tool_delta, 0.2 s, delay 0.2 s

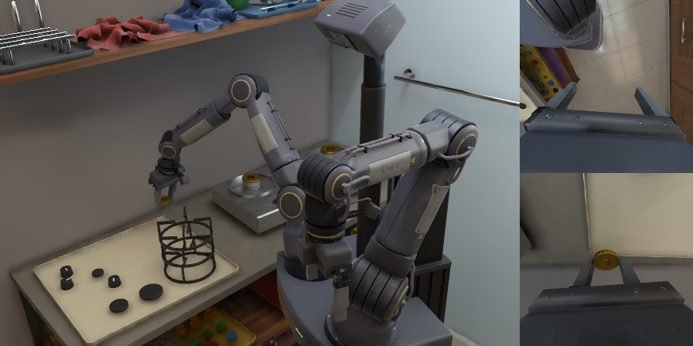R -359 846 1588, -25 94 23, -68 0 -73, 47. L 83 613 771, 0 100 0, 30 0 -95, 110. Base. Camera 1781, -2 44 90, 100 5 0

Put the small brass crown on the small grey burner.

R519404472508500522490 L500500500500500500500 B500500500
